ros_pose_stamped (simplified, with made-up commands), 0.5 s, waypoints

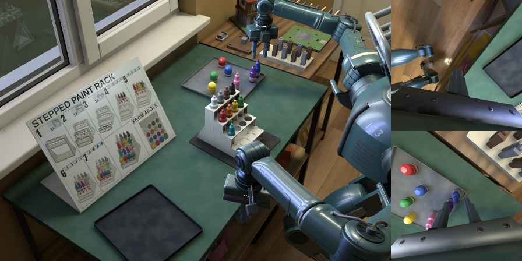R 288 -626 866, 1 0 -100, -98 -21 -1, 36. L 429 163 883, 0 0 -100, 96 -27 0, 0. Base. Camera 564 838 1766, -1 -75 -66, -100 2 0
right_pose: {position: {x: 0.2883, y: -0.6264, z: 0.8663}, orientation: {x: -0.776, y: 0.630, z: -0.002, w: 0.004}}
right_gripper: {position: 0.0356}
left_pose: {position: {x: 0.4287, y: 0.1634, z: 0.8834}, orientation: {x: 0.798, y: 0.603, z: 0.001, w: 0.001}}
left_gripper: {position: 0.0000}
base: {forward: 0.0000, left: 0.0000, turn_left: 0.000}

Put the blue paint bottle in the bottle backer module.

right_pose: {position: {x: 0.2907, y: -0.6250, z: 0.8259}, orientation: {x: -0.774, y: 0.634, z: -0.006, w: 0.006}}
right_gripper: {position: 0.0000}
base: {forward: -0.0001, left: -0.0001, turn_left: 0.000}
